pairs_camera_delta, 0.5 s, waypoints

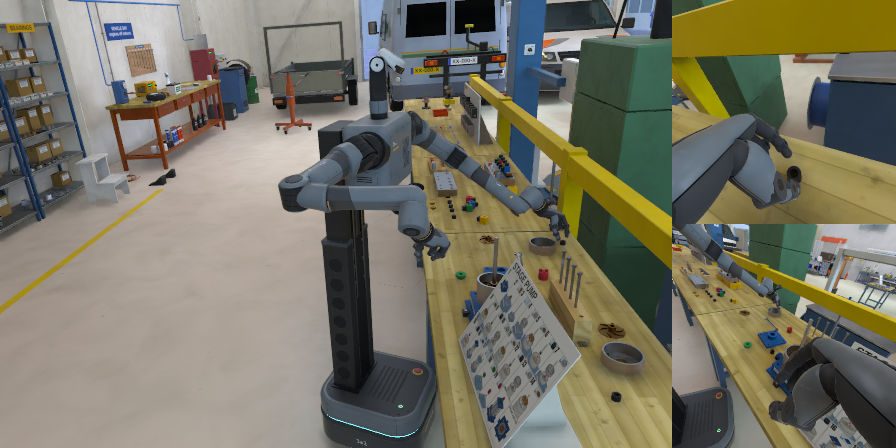R 262 92 1438, -11 70 70, 91 -21 35, 24, tips 17 26 124, 25 67 125, 6 67 125, -13 40 66. L 939 47 2064, 26 96 -2, -80 21 -56, 18, tips 17 -22 124, 26 -70 125, 6 -44 75, -13 -40 67. Base. Camera 933, -7 -92 -38

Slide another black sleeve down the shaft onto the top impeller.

R: position x=-1 y=+0 z=+0 grip=+1 thumb thumb_x=-1 thumb_y=+0 thumb_z=+0 index index_x=+0 index_y=+1 index_z=+0 middle middle_x=+0 middle_y=+1 middle_z=+0 ring ring_x=+0 ring_y=+0 ring_z=+0 | L: position x=+4 y=+19 z=+3 rotation rx=+0.1 ry=+0.2 rz=-0.2 grip=-12 thumb thumb_x=+0 thumb_y=-8 thumb_z=+0 index index_x=-1 index_y=+10 index_z=-1 middle middle_x=+0 middle_y=+0 middle_z=+0 ring ring_x=+0 ring_y=+0 ring_z=+1 | base forward=+0 left=+0 turn_left=-0.1
